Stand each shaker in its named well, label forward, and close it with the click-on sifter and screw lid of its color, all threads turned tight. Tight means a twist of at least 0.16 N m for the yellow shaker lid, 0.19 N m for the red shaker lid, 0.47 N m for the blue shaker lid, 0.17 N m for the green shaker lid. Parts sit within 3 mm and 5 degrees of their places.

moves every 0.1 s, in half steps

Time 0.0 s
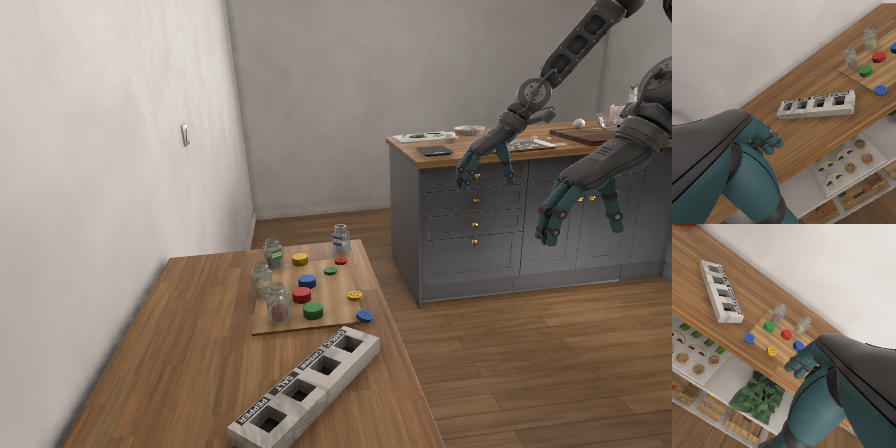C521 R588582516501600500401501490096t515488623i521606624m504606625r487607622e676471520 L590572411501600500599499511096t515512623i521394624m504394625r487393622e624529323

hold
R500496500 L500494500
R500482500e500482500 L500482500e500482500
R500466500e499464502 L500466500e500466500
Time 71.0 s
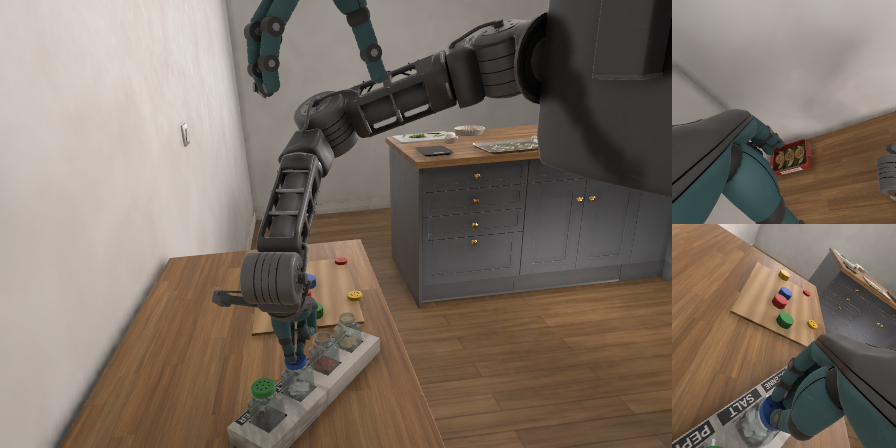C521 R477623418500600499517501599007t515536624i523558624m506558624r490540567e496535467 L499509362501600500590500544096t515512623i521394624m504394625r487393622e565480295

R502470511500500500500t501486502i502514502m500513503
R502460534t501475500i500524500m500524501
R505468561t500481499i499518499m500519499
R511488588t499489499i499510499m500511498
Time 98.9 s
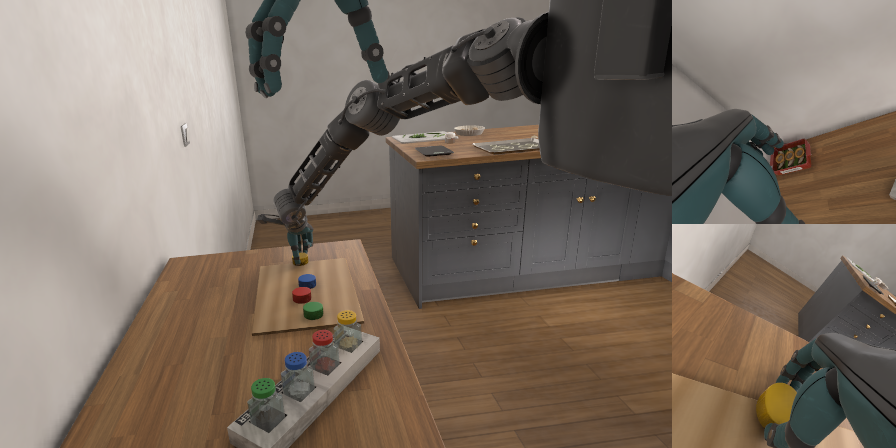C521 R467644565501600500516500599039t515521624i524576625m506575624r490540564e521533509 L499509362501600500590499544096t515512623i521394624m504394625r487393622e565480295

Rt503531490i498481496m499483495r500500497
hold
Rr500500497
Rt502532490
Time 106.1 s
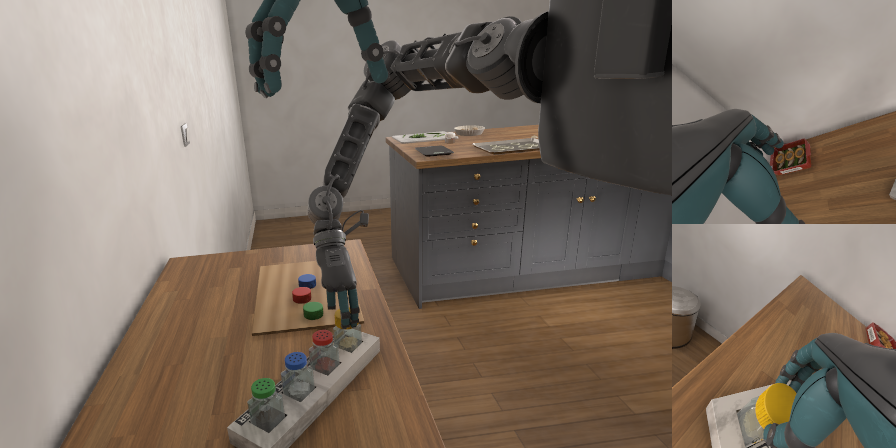C521 R500626451500600500515500401041t516520624i525576625m506575625r490543556e533515522 L499509362501600500590499544096t515512623i521394624m504394625r487393622e565480295

Rt500496500i500505500m500505500
Rt500492500i500508500m500508500r500498504
R500500500i499504500m500505500r500497506
Rt499496500i499500500m500501500r500497507
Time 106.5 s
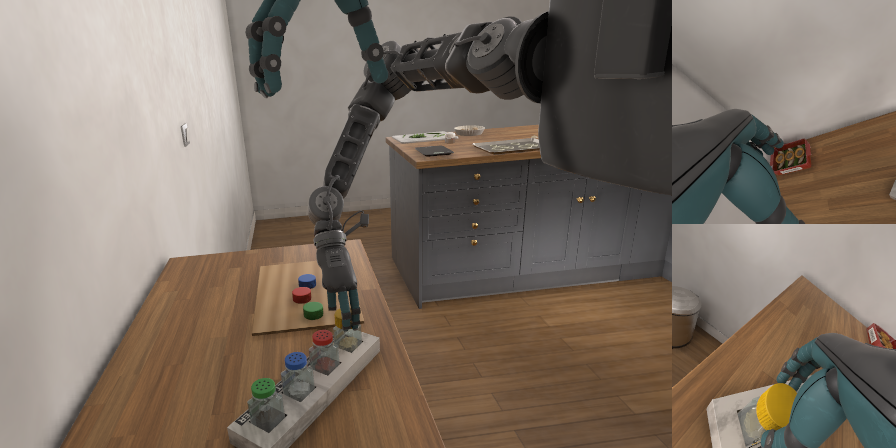C521 R500626451500600500515500401055t516513624i525583625m507583625r490541559e533515521 L499509362501600500590499544096t515512623i521394624m504394625r487393622e565480295

Rt499500500r500499506
Rr500500504
R500498500500494500500r500501503
R500494500500460500500
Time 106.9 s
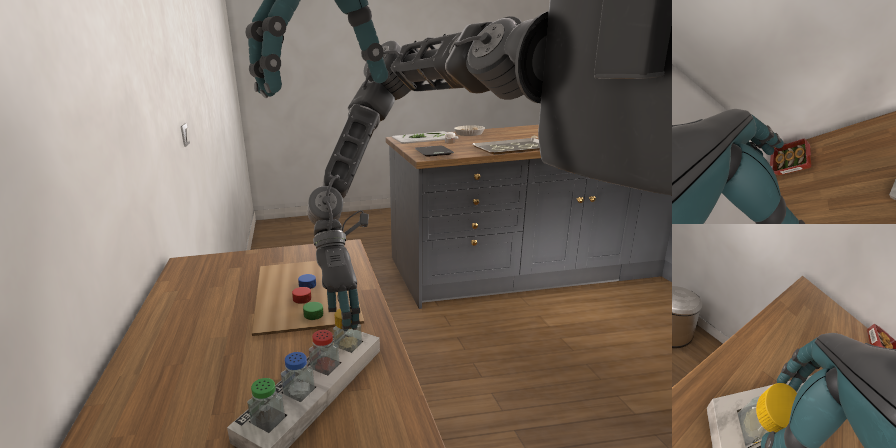C521 R500626451500600500517500401054t515512624i524581625m506581625r490540565e533515521 L499509362501600500590499544096t515512623i521394624m504394625r487393622e565480295

R498490499500424500500
R497490498500400500500
R498492499503386500500
R500496500503382500500e447548453
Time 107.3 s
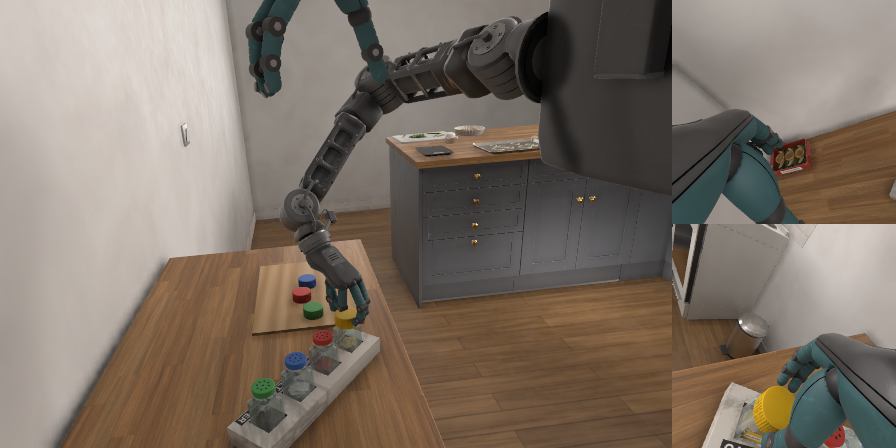C521 R500624451500600500576500435054t515513624i524581625m507581625r490540566e526523516 L499509362501600500590499544096t515512623i521394624m504394625r487393622e565480295

R498498499500382500500
R498500499500382500500
R501502498503382500500
R500500497503382500500
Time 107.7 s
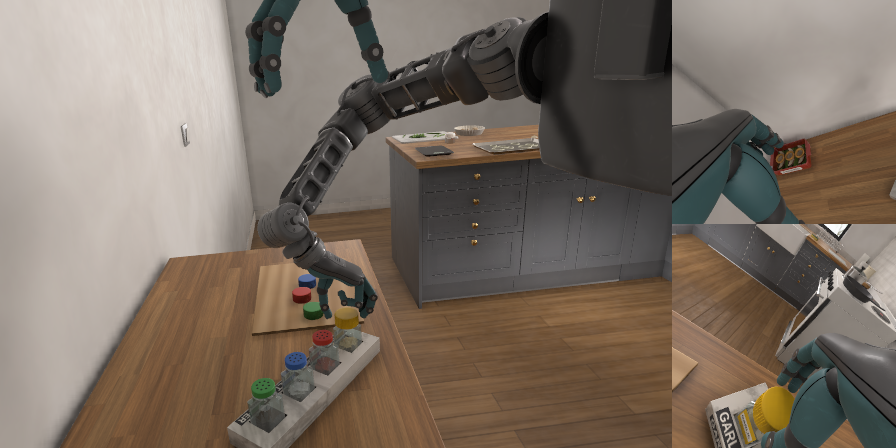C521 R500624450501600500599500517053t515513624i524581625m507581625r490540566e517532506 L499509362501600500590499544096t515512623i521394624m504394625r487393622e565480295

R500500497502380501500
R501500498502380501500e479510472
R503502500502382501500
R501504498500382500500
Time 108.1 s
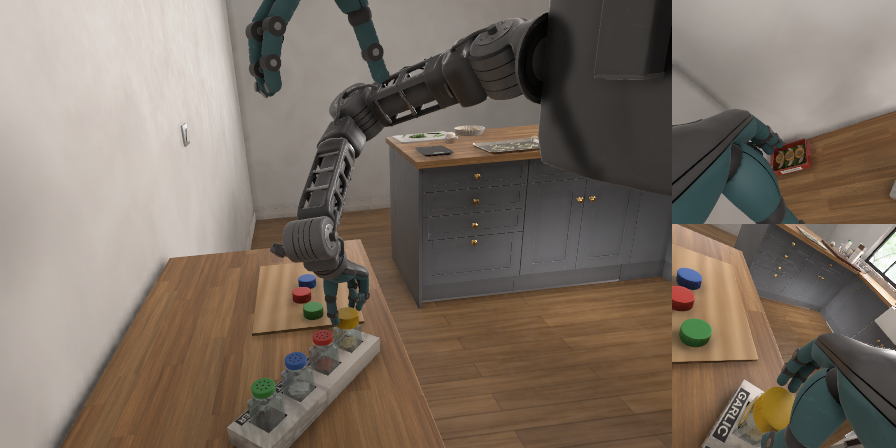C521 R500624450501600500549500587053t515513624i524581625m507581625r490540566e512534500 L499509362501600500590499544096t515512623i521394624m504394625r487393622e565480295

R501508498500384500500
R503510500502392501500
R503510500502408501500t500506500i500494500m500494500
R501506498500446500500t500512500i500488500m500488500
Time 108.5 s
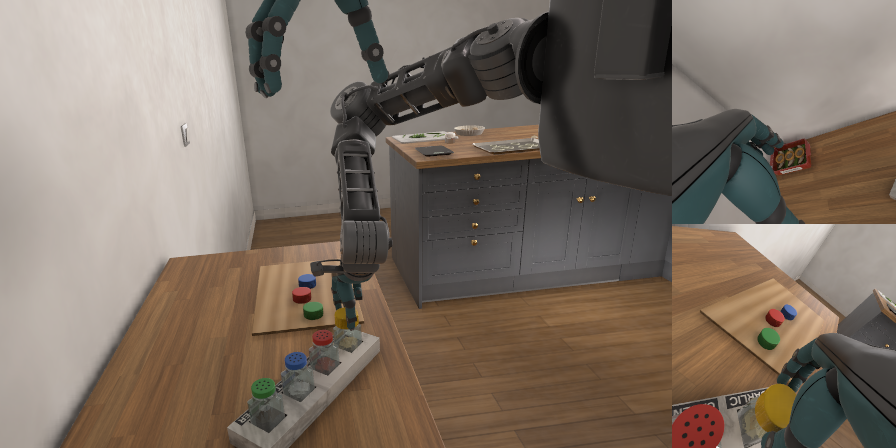C521 R501626450501600501472499596052t515513624i524580625m507580625r490540566e513534502 L499509362501600500590499544096t515512623i521394624m504394625r487393622e565480295

R500502500500482500500t500512500m500488500
R498500499t501506499i499498499m500499499r500500499
Rt502519496i499494498m499495497r500500497
Rt503531491i498488497m499489495
